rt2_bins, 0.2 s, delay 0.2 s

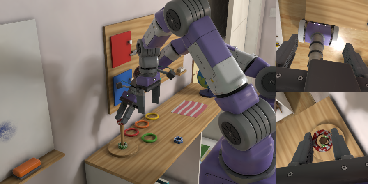R 620 -59 160, 20 55 -81, 94 -34 0, 38. L 429 13 302, 0 0 -100, 0 -100 0, 94. Camera -126 910 782, 52 -77 -37, -83 -55 -2

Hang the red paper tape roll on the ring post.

0 128 128 100 127 127 127 159 128 128 128 128 128 128 0
